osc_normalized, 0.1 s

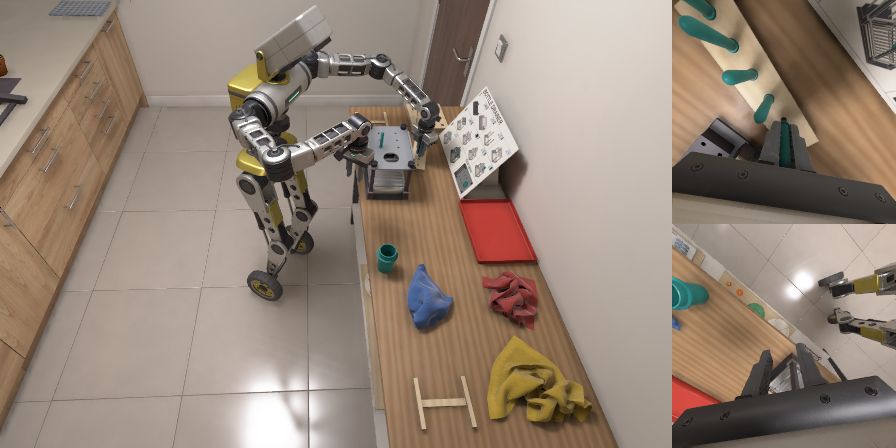R 430 -142 228, 0 0 -100, -99 13 0, 33. L 555 300 55, 0 0 -100, 86 -52 0, 11. Base. Camera 825 -1172 1238, -27 60 -76, 90 44 3

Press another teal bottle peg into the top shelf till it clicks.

[0.000, 0.000, 0.000, 0.000, 0.000, 0.000, 0.39, -0.007, -0.005, 0.140, 0.000, 0.000, 0.000, 1.00, 0.000, 0.000, 0.000]
